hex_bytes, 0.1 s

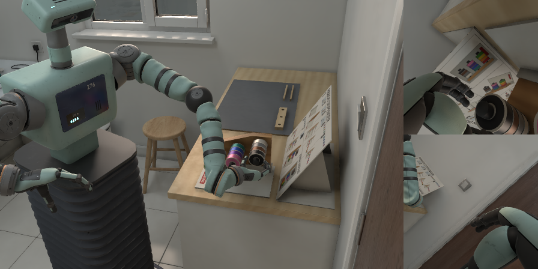R -315 535 659, 49 87 9, 85 -50 14, 81, tips 13 -10 103, 18 89 104, 3 90 105. L 146 742 1067, 26 -5 96, -92 -31 24, 52, tips 13 -7 105, 18 -75 104, 3 -70 105. Base. Camera 875, -2 51 86, 100 5 0

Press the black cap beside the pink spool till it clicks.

80080080080080080000080080080080080080080080080078384F78A80080080056780080080080080F7FF800800800800800800
